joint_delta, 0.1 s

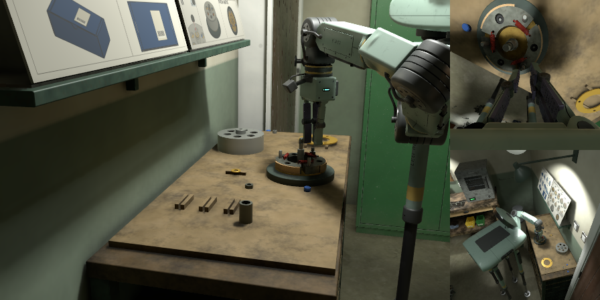R joints -57 110 54 140 50 96 -92, 449 -96 957, 0 0 -100, 0 -100 0, 20. Torso joints 582. Camera 995 932 1244, -28 -92 -27, -95 30 -1

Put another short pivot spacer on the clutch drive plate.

R570530508472491489454500
